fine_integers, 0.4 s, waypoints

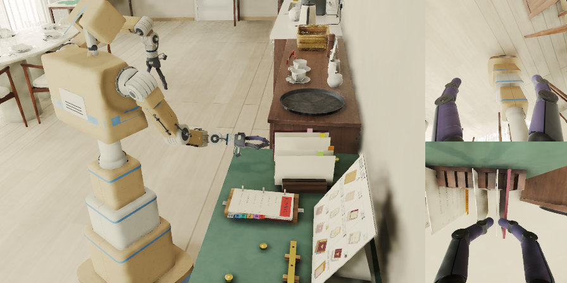R 512 -497 107, 59 -80 -10, 81 59 0, 7, tips 0 -12 146, 0 11 146. L 394 111 304, 0 0 -100, 0 -100 0, 126, tips 0 75 146, 0 -74 147. Base. Camera -790 -1430 1007, 63 61 -48, 68 -73 -6
51201,-49713,10731,7786,15368,-6991,708,0,-1239,14593,0,1129,14609,39431,11130,30382,-31407,-3,35,12610,0,7456,14602,0,-7407,14654,0,0,0

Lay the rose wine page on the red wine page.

52254,-51341,14897,8038,16425,-6955,722,0,-1245,14591,0,1138,14605,39403,11102,30392,-31405,0,28,12610,0,7457,14601,0,-7408,14653,-5,8,0
